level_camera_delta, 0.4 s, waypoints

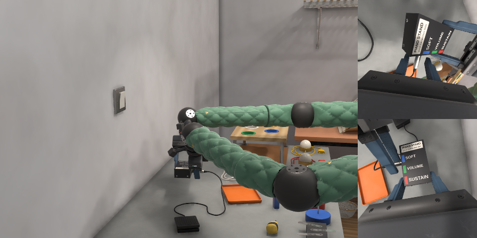R 14 547 1662, -8 79 -61, -99 0 13, 62. L 59 549 1599, 8 82 57, 11 -57 81, 40. Camera 649, 0 21 98, 100 2 0

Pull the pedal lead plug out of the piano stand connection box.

R500500500500500500490 L500500500500500500460
